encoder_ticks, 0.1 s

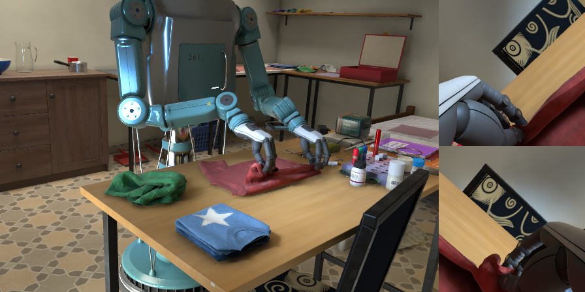R joints 22 11 -46 100 -27 -68 57, 517 -72 61, 33 -2 -94, 94 -7 33, 0, tips 16 44 121, 22 56 124, 4 54 124. L joints 16 17 -33 98 -18 -52 46, 535 149 31, 33 1 -94, -94 -1 -33, 0, tips 14 -44 122, 26 -52 125, 3 -54 125. Torso joints 311. Base. Camera 1250 -905 440, -72 64 -28, 66 75 4
2302,2175,1520,3189,1746,1276,2696,0,16,44,121,22,56,124,4,54,124,2233,2236,1672,3166,1842,1455,2569,0,14,-44,122,26,-52,125,3,-54,125,311,0,0,2048

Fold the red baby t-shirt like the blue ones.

2257,2173,1508,3211,1671,1273,2739,0,19,65,110,20,39,116,5,48,120,2204,2237,1677,3181,1801,1479,2589,0,18,-68,110,19,-36,117,5,-46,120,311,0,0,2048
